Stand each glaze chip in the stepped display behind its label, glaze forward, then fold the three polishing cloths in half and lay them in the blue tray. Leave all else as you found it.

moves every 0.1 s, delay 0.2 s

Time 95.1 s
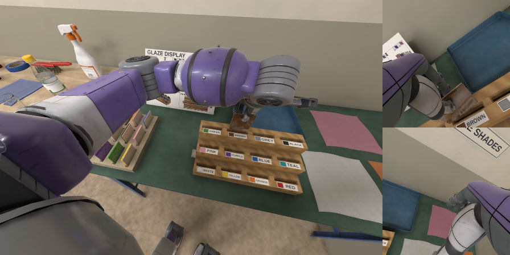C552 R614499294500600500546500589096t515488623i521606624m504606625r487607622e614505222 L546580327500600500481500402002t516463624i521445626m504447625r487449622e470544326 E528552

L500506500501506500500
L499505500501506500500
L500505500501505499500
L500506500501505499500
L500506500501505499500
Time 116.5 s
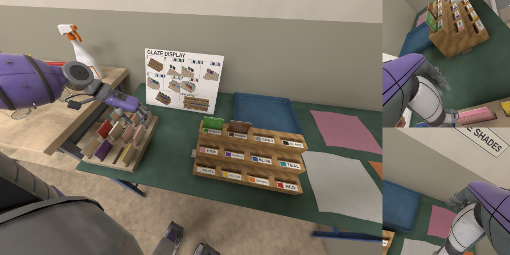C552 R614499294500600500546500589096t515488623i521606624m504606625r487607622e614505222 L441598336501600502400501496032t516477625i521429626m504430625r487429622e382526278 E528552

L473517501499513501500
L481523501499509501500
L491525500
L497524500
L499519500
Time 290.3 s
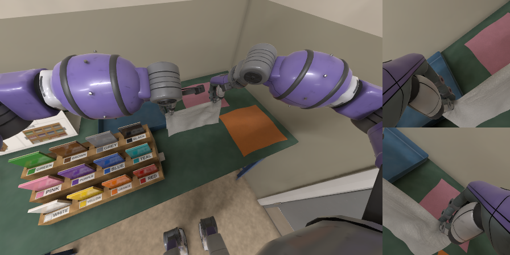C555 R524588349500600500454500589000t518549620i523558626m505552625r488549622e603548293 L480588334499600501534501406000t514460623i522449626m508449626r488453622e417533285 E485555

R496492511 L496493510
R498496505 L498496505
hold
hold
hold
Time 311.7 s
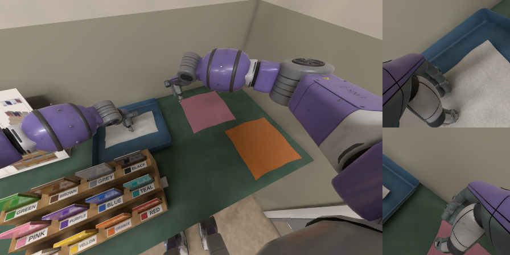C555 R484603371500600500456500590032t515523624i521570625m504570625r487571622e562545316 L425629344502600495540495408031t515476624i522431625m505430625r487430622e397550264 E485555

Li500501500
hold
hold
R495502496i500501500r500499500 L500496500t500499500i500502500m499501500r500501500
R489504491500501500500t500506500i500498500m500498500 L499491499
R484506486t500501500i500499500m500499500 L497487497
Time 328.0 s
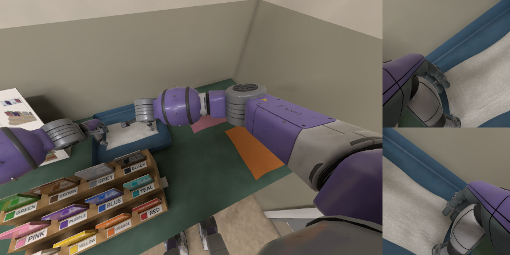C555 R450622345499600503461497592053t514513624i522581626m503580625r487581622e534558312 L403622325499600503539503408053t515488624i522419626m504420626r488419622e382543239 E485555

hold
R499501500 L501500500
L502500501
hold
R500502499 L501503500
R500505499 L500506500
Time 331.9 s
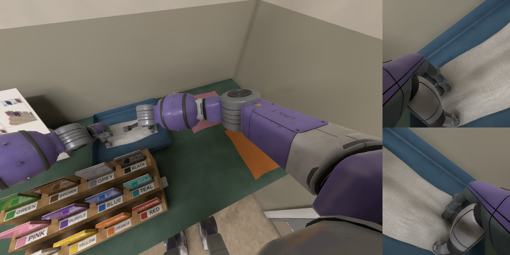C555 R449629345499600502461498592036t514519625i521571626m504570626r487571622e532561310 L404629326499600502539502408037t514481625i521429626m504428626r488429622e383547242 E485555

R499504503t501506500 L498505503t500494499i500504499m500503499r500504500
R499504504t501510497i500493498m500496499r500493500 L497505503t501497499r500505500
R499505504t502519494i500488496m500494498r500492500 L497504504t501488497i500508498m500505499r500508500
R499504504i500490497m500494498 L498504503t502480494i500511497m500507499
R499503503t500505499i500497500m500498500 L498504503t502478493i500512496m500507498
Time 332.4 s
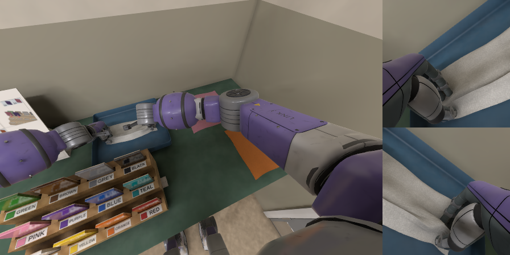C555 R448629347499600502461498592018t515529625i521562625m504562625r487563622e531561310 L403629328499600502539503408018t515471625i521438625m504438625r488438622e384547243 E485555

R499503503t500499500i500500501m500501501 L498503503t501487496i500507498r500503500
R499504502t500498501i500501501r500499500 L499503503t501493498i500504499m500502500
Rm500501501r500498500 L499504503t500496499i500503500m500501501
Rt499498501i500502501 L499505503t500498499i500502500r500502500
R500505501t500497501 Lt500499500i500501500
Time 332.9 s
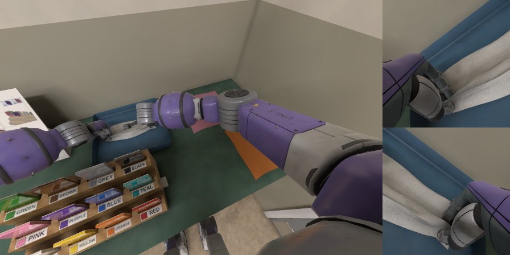C555 R448629348499600503461497592004t516537622i521555624m504558623r487556622e530561310 L402629329499600503539503408003t515462623i521444624m504443624r487446622e384547244 E485555

Ri500502501r500499500 L499505500t500499500
Rt500497501 Lt500499500i500499500
Ri500503501m500502501 Lt500500501m500499500
Rt500497501 Li500499501m500499501
Lt500501501
Rt500496501 Lt500501500r500501500
Rt500498501i500502501m500501501 Lt500499500i500502500m500501500r500502500
R501504500t500503500i500499500m500500501 L499504500t501494498i500504499m500502499
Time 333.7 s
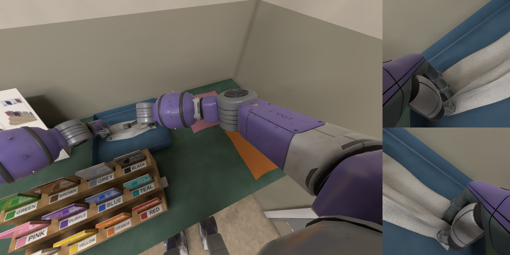C555 R448629348499600503461497592006t516536623i520556624m504558624r487554622e529561310 L402629330499600503539503408005t515464624i521444625m504444625r487448622e384548245 E485555

R501503500t501508498i500496499m500498500 L499503500t501489497i499507498m500503499
R500502500t501510497i500495498m500497500r500499500 Lt501486495i499508497m500504498
Rt501510497i500494498m500497500r500498500 L500502499
Lm501504499
Rm500498499
Rt501510497i500494498m500497499
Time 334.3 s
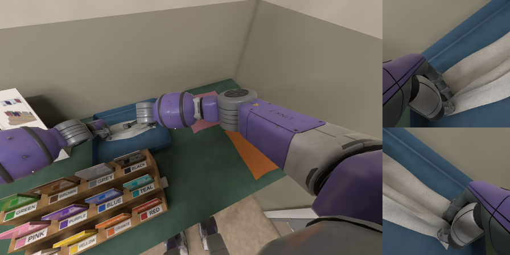C555 R448629348499600503461497592002t516538623i521555624m504556624r487553622e530561309 L402629330499600503539503408003t515463624i521446625m504445625r487450622e384547244 E485555

Rr500499500
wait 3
R500498500 L500498500
R500494500 L500494500
R500491501t500510496i499493498 L499491501t501487496
R500490502 L499490502
R499490503m500497499 L499490503
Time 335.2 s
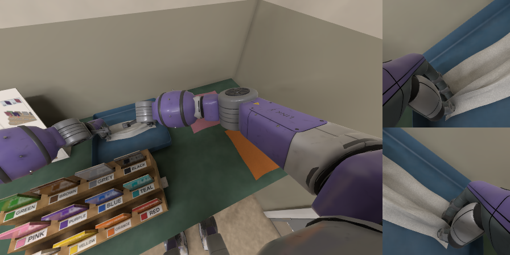C555 R448627348499600503461497592002t516538623i521554625m504555624r487551622e530560310 L402627330499600503539503408003t515463624i521446625m504445625r487450622e384547244 E485555

R498490504t501511496r500499500 L498490503i500508497r500501500
R498491504 L497491504m500505498
R498492505 L498492505
R497492506 L498492506
R497493505 L497493506
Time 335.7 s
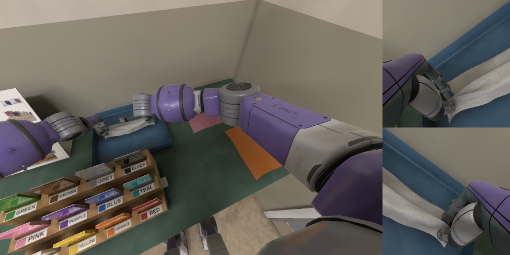C555 R447622350499600503461497592002t516538623i521554625m504555624r487550622e530557311 L401622332499600503539503408003t515463624i521445625m504445625r487450622e384544244 E485555

R499496503
hold
R500501500
hold
hold
R500503499 L501503499
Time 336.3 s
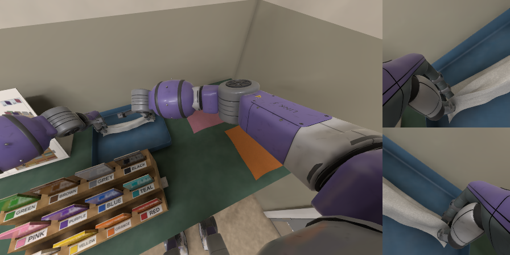C555 R446619352499600503461497592002t516538623i521554625m504555624r487550622e529556312 L400619334499600503539503408003t515463624i521445625m504445625r487450622e384543245 E485555

R501506498 L501506498
R502508497 L501508497
R502508496 L502508497
R501509496 L502509497
R501510497 L501510497
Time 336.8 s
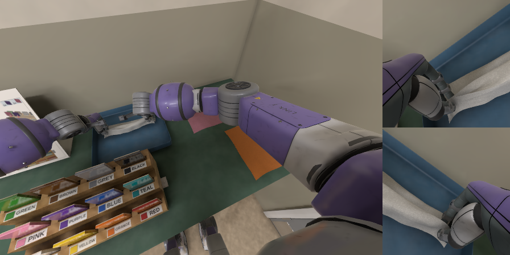C555 R447622351499600503461497592002t516538623i521554625m504555624r487550622e529557311 L401622333499600502539503408003t515463624i521445625m504445625r487450622e384544244 E485555

R501510498 L501510497e501501502
R501510498 L501509498
R501508498 L501508499
R501507499 L500507499
R500505501 L500504500t501486495
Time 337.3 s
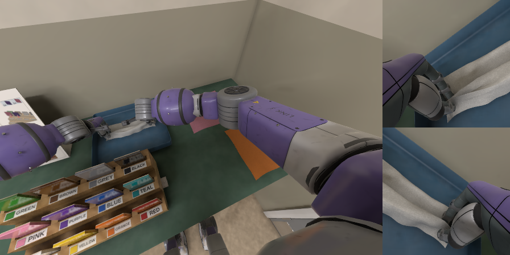C555 R447627349499600503461497592002t516538623i521554625m504555624r487550622e529559310 L402627331499600503539503408003t515463624i521445625m504445625r487450622e384546245 E485555

hold
hold
hold
Rm501497499
hold
L499501499
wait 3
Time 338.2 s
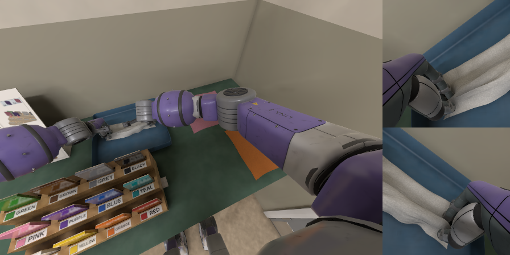C555 R447628349499600503461497592002t516538623i521554625m505555625r487550622e529560309 L402628331499600503539503408003t515463624i521446625m504445626r487451622e385547245 E485555

L500501500
R500502500 L500502500
R500503500
R500503500 L500502500
R500503500 L499503500
hold
R501502499t500509497i500496498m500499499r500502500 L500502500t501489496i499506498m500503498r500498500
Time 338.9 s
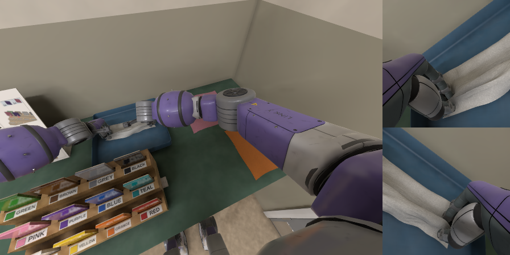C555 R447629350499600503461497592002t516538623i521554625m505555624r487550622e529560309 L402629331499600503539503408003t515463624i521446625m504445625r487451622e385547245 E485555

R501500498t500497500i500507500m499509501r500512501 L500500498t500501499i500494500m500492500r499488501
R502499497t499482501i500520501m499518501r499523501 L501500497t500517501i500480501m500480501r500478501
R502499497t499475502i500524501m500522501r500526500 L501500497t500523500i500479500m500477500r500476500
R501499498i500519500m500521500r501516499 L502499497t500521501i500477500m500481500r501485499
R501500497m500515499r501510499 Li500486499m500487499r501490499
R501500497m500505500 L501500498i500495500m500496500r500493499
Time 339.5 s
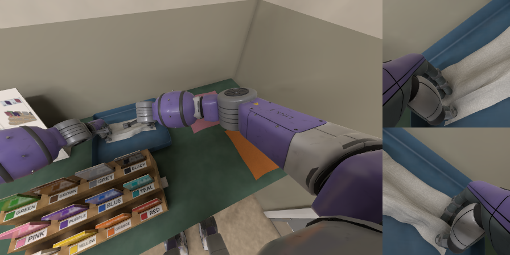C555 R448628348499600503461497592032t515524624i521571626m504571625r487571623e530560310 L402629330499600502539503408031t515476625i521430626m504429626r487431623e384547244 E485555

R501500497i500501500m500499500 L502500497m500501500
R502500497 L502500497i500502500m500502500
R502500497m500498500 L501500497
R501501497 L501500497i500501500
R501502497 L501501497
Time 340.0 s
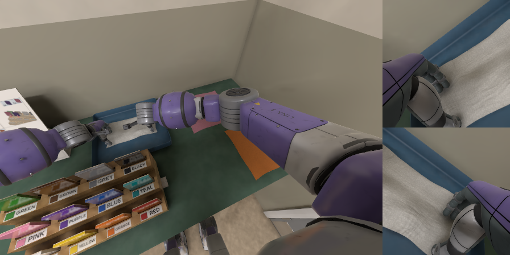C555 R449628347499600503461497592053t515513625i521580625m504582625r488581622e531560310 L403629328499600503539503408053t515487625i521419625m504419625r487419621e384547243 E485555

R501503497 L501503497
R501503497t500500499 L501504497
R501503497 L501504497
R502503497 L501504496t500501500
R501503497t501497500m500499500 L501504496
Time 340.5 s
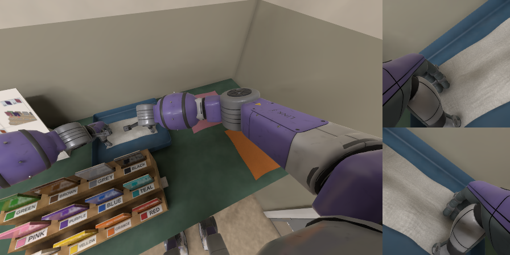C555 R449629345499600503461497592051t515515625i521580625m504581625r487581622e532561310 L403629327499600503539503408051t515486625i521420625m504419625r487419621e384547242 E485555

Lt499503500
hold
Rt501497500 Lt499504500
Rt501496501 Lt500504500
Rm500499501 Lt500504500
Lt500504500
hold
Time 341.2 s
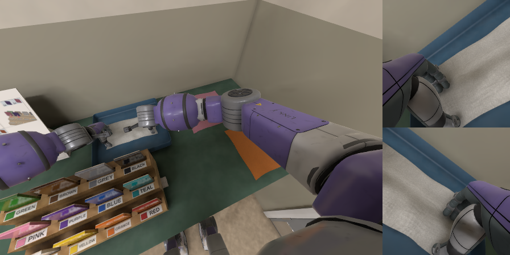C555 R449629344499600503461497592052t515513624i521580625m504580625r487581622e532561310 L404629326499600502539503408052t515486624i521420625m504419625r487419621e383547242 E485555

R501501499 L500501499
R501498499 L500498499m500501500
R500496500t500499500 L500496500
R499494500t499501500i500498500m500497500r500497500 L501494500t500498500i500502500m500502500r500502500
R500496499500500501500t499508500i500492500m500492499r500492500 L501496499t500491500i500508500m500507500r500508500
R501498498t500512500i500488500m500487499r500488500 L501499498t500487500i500512500m500512500r500512500
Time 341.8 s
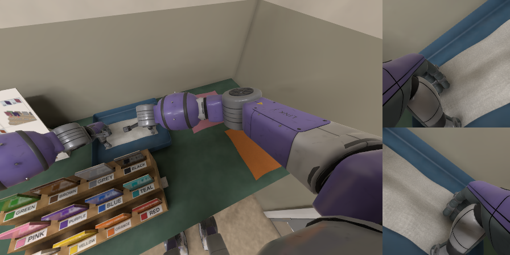C555 R450627344499600503461497592054t516511625i521580625m504580626r487581622e533561310 L404628326499600502539503408054t515489624i521420625m504420625r487419621e383547241 E485555

R502500497t500512500i500488500m500492500r500489500 L501500497501500501500t500488500i500512500m500512500r500512500
R501500497t500510500i500495500m500495500r500494500 L501500497t500491500i500505500m500505500r500505500
R501500497t500504500i500497500m500497500r500497500 L501500496t500498500i500503500m500503500r500503500
R501500497t500500499m500499500 L501500497t500497500
R501500497t500505498i500495499m500497499 L502500497t500499500i500502500
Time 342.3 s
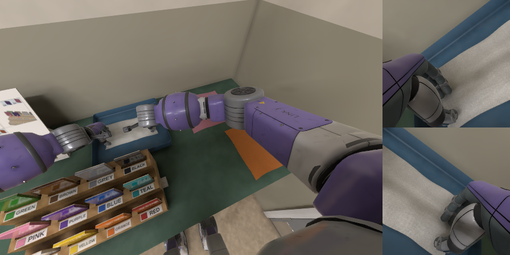C555 R450626343498600503461497592027t515525625i521567625m504568625r488568622e534560311 L404627325498600504539504408027t515475624i521433625m504432625r487432622e383547240 E485555

R501500496t500502500i500499500m500499500 L502500497t501493498i500505499m500503499
R501500496t500504500i500499500 L502500497t500499500i500501500m499500500
R502500497t501507499i500497500m500498500 L502500497i500499500m500500501
R502500497t500499500i500501500m500501500 L501500497m500499500
R501500497m500501500 L501500497
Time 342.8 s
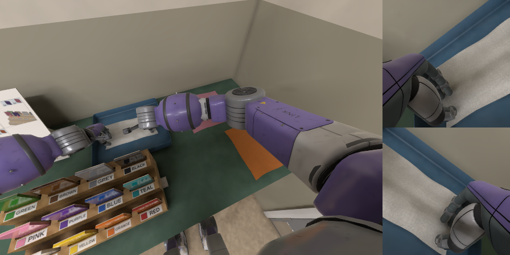C555 R451626341498600503461497592021t515529624i521565625m504566625r488567622e535561311 L405627323498600503539504408021t515471624i521436625m504435625r487433622e382547239 E485555

R500502498 L501501498
R500504500 L500503499
R500504500 L500504500
R500503500 L500504500
R500502500
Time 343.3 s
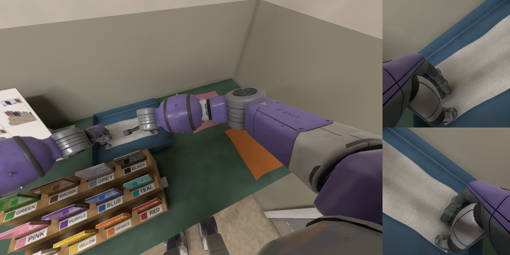C555 R451627340498600503461497592023t515528624i521566625m504566625r488567622e535561310 L406627322498600503539504408024t515473624i521434625m504434625r487433622e382547238 E485555

L500501500
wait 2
R500501500 L500502500
R500504500 L500505500
R500506500 L500506500
R500507500 L500507500
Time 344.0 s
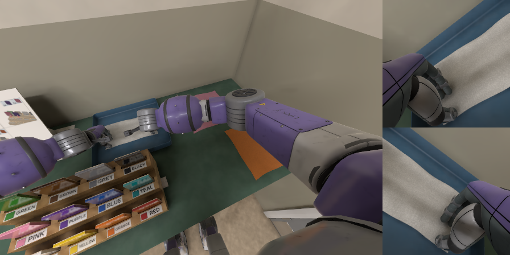C555 R451628340498600503461497592023t515528624i521566625m504566625r488567622e535561310 L406629322498600503539504408024t515473624i521434625m504434625r487433622e383547238 E485555

R500508500
R500507500
R500506500t500500501 L499506500t501500501
Ri500501501 L499505500t502500501
R501505500
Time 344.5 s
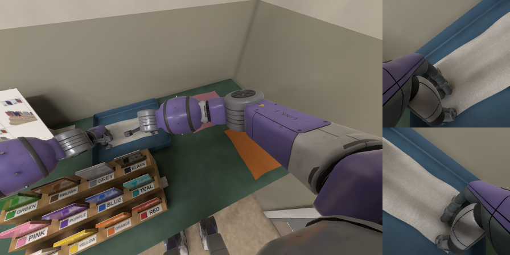C555 R451629341498600503461497592023t515527624i521565625m504566625r488567622e534562310 L405629323498600504539504408023t514473624i521434625m504434625r487433622e382548239 E485555

Rt501500501 L499504500
R500505501m500500501
L500504500t502500500i500499501
Rt501499500
hold
R501505500i501501500m500501500
hold
Rt501499500 Li500499500
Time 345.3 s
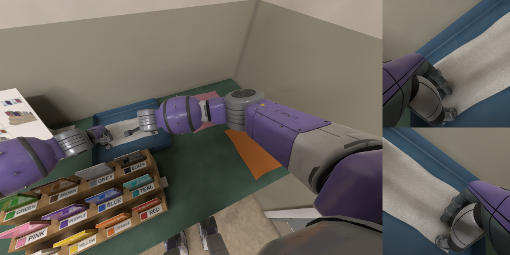C555 R451629340498600503461497592023t515528625i521566626m504566626r488567622e535562310 L406629322498600504539504408023t515473624i521434626m504434625r487433622e383548239 E485555

R500505501t501505500i500494500m500495500r500494500 Lt501495500i500506500m500504501r500505500
R500505502t500505500 L499504501
R499505503i500494500m500495500r500494499 L498505503t500495500i500507499m500504500r500505500
R499505503t500505500i500494500m500495500r500494499 L499505503t500495500i500507500m500506500r500505500
R499505503t500505500i500494500m500495500r500494500 L499505502t500495500i500506500m500506500r500505500
R499505503t500505500i500494500m500495500 L498505503t501494500i500506500m500505500r500505500
R499505502t500506499i500493499m500495500r500495500 L498504502t500494499i500507499m500506499r500505500
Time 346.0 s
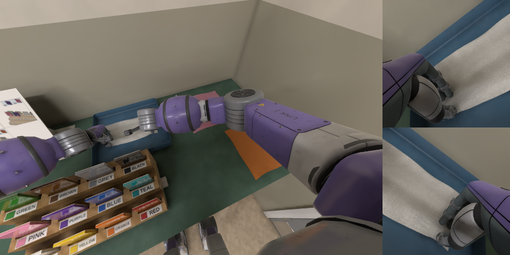C555 R450629341498600503461497592012t515532625i521559626m504560625r487559621e534562310 L405629323498600504539504408014t514469625i521441626m504439625r487439622e383548239 E485555

Rt500506499i500493499m500495500r500494500 Lt500494499i500506499m500506499r500505500
Rt501506500i500494499m500495500 L499505500t500494500i500506499m500505500r500505500
R501504500i500499500m500495500r500495500 Lt500495500i500506499m500504501r500505500
Rt501501500m500495500r500496500 Lt500497500i500501500m500505501r500505500
Rt501506498i499495498m500498499 Lt501495498i500502499m500501499r500505500
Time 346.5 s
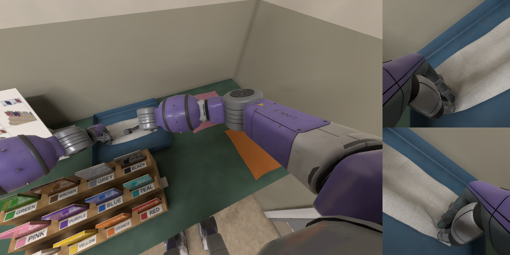C555 R450629342498600503461496592000t514537625i522552626m504552626r487551622e534561310 L405629324498600504539504408000t515463625i521449626m504448625r487447622e383548240 E485555

Rt501512496i499492497m500497498 Lt501490497i499505498m500502498
R501505499500500500500t502518495i499491497m500497498 Lt502484495i499508497m500503498
Rt502519494i499490496m500496498 Lt502485495i499508497m500503498
hold
hold
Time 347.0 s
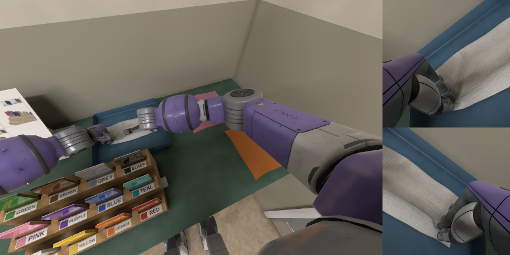C555 R450629342498600503461496592000t514537625i521550626m504551626r487547622e534561310 L405629324498600504539504408000t514458624i521451625m504451625r487453622e383548240 E485555

hold
hold
R501501501 L500501499
R501498501 L499497499
R500494501 L499493500
R500491501 L500491501
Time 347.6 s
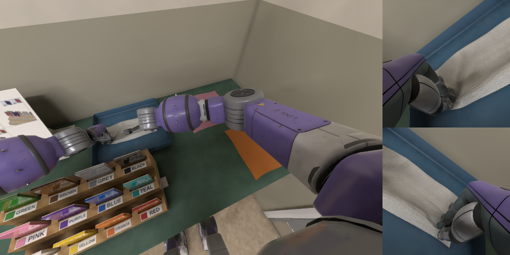C555 R450628342498600503461496592000t514538625i522551626m503551626r487547622e534561310 L405629324498600503539504408000t513457624i522451625m504451624r487453622e383548240 E485555

R499491501 L500491502t503488496m501503499
R499491502 L499490503
R498490503 L498490504
R498491504 L498491503t502496499i499501499m500501500r500496500
R499495502 L499495502t502497499
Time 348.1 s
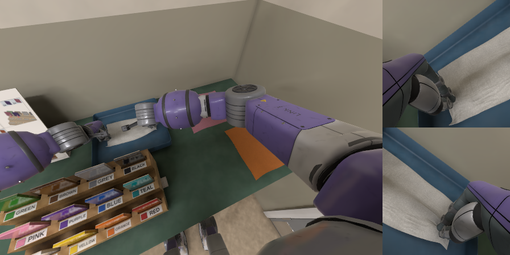C555 R450623343498600503461496592000t513541624i522547624m503551626r487547622e535559311 L404624325498600504539504408000t513456624i522451625m504451625r487453622e382546239 E485555

Lt502493498i499504498m500501499
Lt502497499i499503499m500501499
hold
Lt501498499i500503499m500501500
Li500503499
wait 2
Li500502499
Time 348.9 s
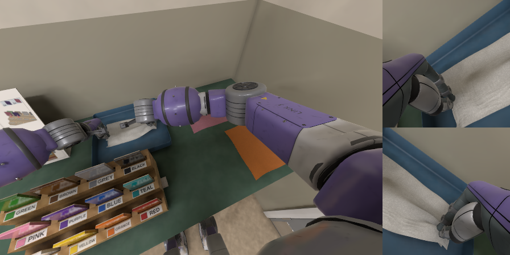C555 R450621344498600503461496592000t513541624i522547624m503551626r487547622e534558312 L404622326498600503539504408000t514457624i522449626m504450625r487450622e382545239 E485555

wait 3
L501504500t501500499i500501500m500499500r500498500
L502508500t501508500i501493501m500491500r500491500
L503510500t501517501i500484501m500487501r500487500
L503509499t500518501i500481501m500484500r500484500
L502509499i499487499m500488500r500488500
L502508500t500505500i499495499
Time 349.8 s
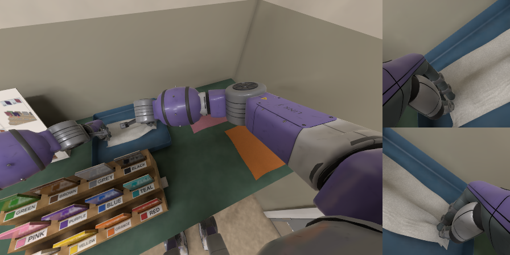C555 R450621344498600503461496592000t513541624i522547624m503551626r487547622e534558312 L405625326498600503539504408006t515464624i522443626m504443625r487442622e383547240 E485555

L501506500
Lt501500500i499501500
hold
hold
hold
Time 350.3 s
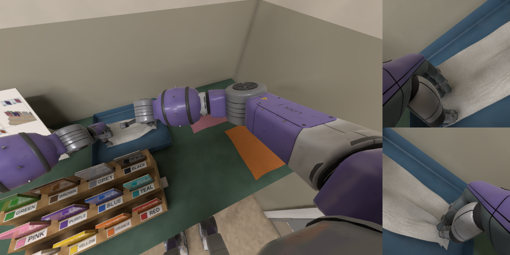C555 R450621344498600503461496592000t513541624i522547624m503551626r487547622e534558312 L406628325498600503539504408030t515476624i521431626m504431625r487430622e383548240 E485555

hold
L501499500
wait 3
L500501501
L500503501
L500505500
L500505500
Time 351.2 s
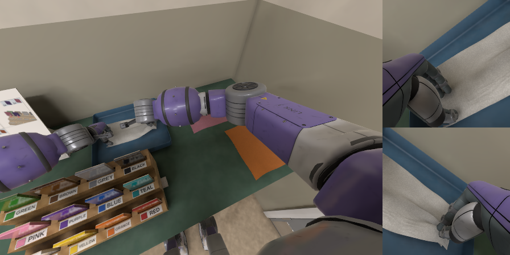C555 R450621344498600503461496592000t513541624i522547624m503551626r487547622e534558312 L406628326498600503539504408030t515476624i521431626m504431625r487430622e384548241 E485555

L500504500
L500505500
hold
Li501499500
hold
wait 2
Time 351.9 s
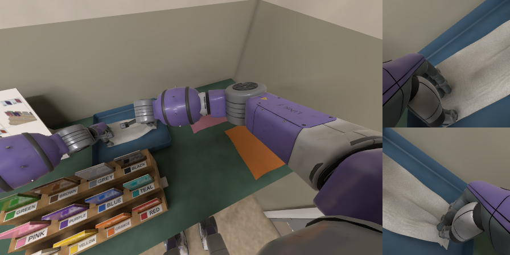C555 R450622344498600503461496592000t513541624i522547624m503551626r487547622e534558312 L406629326498600503539504408030t514476624i521431626m504431625r487430622e384549241 E485555

Lm501500500
Lt501499501
L499504499
Lt502499500i500500499
Lt502499500
Li499500500m499500500
L500504500500500500500
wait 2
L499504499t501494500i500505500m500505500r500505500
L500504498
L500505498i500505500m500505500r500505500
L500505498t500495500i500505500m500505500r500506500
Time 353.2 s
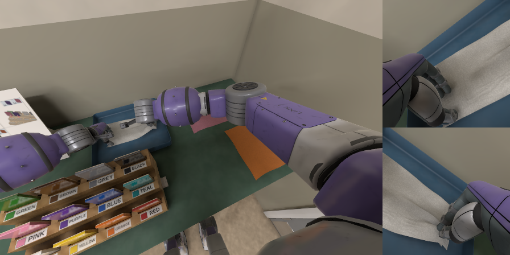C555 R450621344498600503461496592000t513541624i522547624m503551626r487547622e534558312 L406629326498600503539503408028t515475625i521432625m504432625r487431622e384549241 E485555

Lt500496500i500505500m500505500
L500504498t500496500i500505500m500505500r500506500
L500505497t500495500i500505500m500505500r500506500
L500505497t500495500i500505500m500505500r500506500
L501505497t500495500i500506500m500505500r500506500
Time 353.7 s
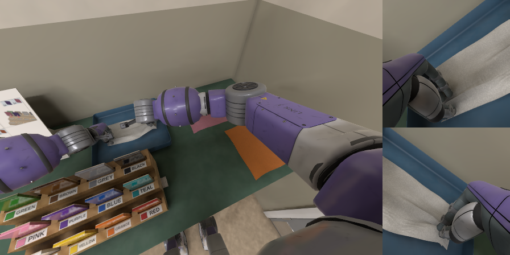C555 R450621344498600503461496592000t513541624i522547624m503551626r487547622e534558312 L406629325498600503539504408012t515467624i521440625m504440625r487440622e384549240 E485555

L501505496t500495500i500506500m500505500r500506500
Lt501495500i500506500m500505500r500506500
Lt501494500i500503499m500505500r500506500
Lt500492499i500501499m500505500
Lt501494498i500506498m500501499
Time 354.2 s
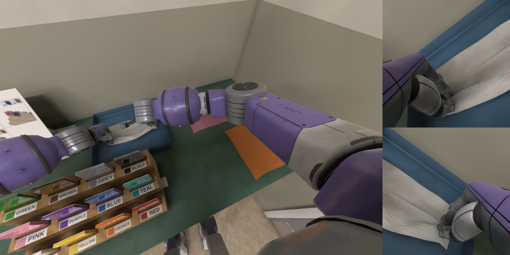C555 R450622344498600503461496592000t513541624i521547624m503551626r487547622e534558312 L406629325498600504539505408000t515462625i521446627m504448625r487449622e383549240 E485555

Lt501488496i500510497m501503498
Lt502483494i499513496m501505498
Lt502480493i499513495m501505498
hold
hold
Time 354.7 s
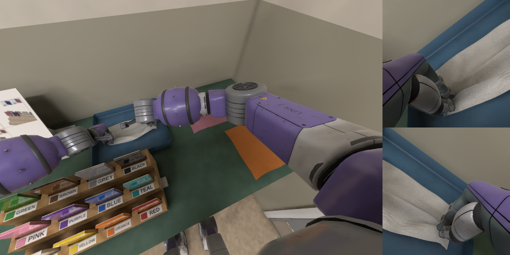C555 R450621344498600503461496592000t513541624i521547624m503551626r487547622e534558312 L406629324498600504539504408000t515461625i521447626m504449625r487453622e383549240 E485555

L500505499t501481493
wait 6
L500499500
L500498499
L499496500
L499494499
R500500500 L500493500
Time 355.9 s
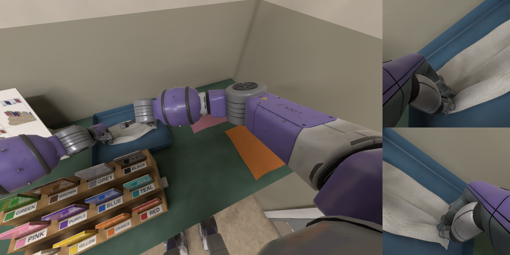C555 R450621343498600503461496592000t513541624i522547624m503551626r487547622e534558312 L407628324498600503539504408000t516460625i522447627m505449626r487453622e383549239 E485555

L500493500
L500493500
L500493500
L500493500
L500493500
